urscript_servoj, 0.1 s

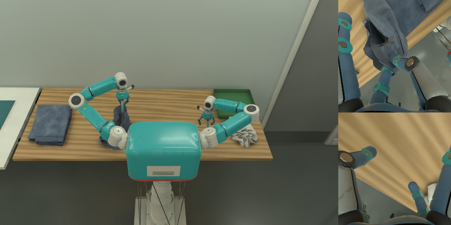R joints 77 84 -78 128 -86 78 -30, 356 -322 146, -2 0 -100, 0 -100 0, 70, tips 0 -42 123, 95 0 110, 0 42 123, -92 0 113. L joints 94 76 -55 120 -61 105 -20, 342 261 346, 0 0 -100, 0 -100 0, 0, tips 0 0 123, 76 0 122, 0 -7 128, -75 0 122. Torso joints 455. Base. Camera -1010 53 1643, 70 -5 -71, -3 -100 4
servoj([1.3459, 1.4685, -1.3612, 2.2310, -1.4961, 1.3665, -0.5258]) # right
rq_move(114) # right
set_thumb([0.000, -0.042, 0.123]) # right
set_index([0.095, 0.000, 0.110]) # right
set_middle([0.000, 0.042, 0.123]) # right
set_ring([-0.092, 0.000, 0.113]) # right
servoj([1.6438, 1.3340, -0.9605, 2.0975, -1.0664, 1.8291, -0.3419]) # left
rq_move(255) # left
set_thumb([0.000, 0.000, 0.123]) # left
set_index([0.076, 0.000, 0.122]) # left
set_middle([0.000, -0.007, 0.128]) # left
set_ring([-0.075, 0.000, 0.122]) # left
set_torso([0.455])
set_base([0.000, 0.000, 0.0000])

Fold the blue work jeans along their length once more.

rq_move(113) # right
set_thumb([0.000, -0.041, 0.124]) # right
set_index([0.097, 0.000, 0.108]) # right
set_ring([-0.095, 0.000, 0.109]) # right
servoj([1.6460, 1.3331, -0.9606, 2.0967, -1.0651, 1.8308, -0.3410]) # left
set_thumb([0.000, -0.030, 0.094]) # left
set_index([0.077, 0.000, 0.122]) # left
set_middle([0.000, 0.045, 0.073]) # left
set_base([0.000, 0.000, 0.0004])
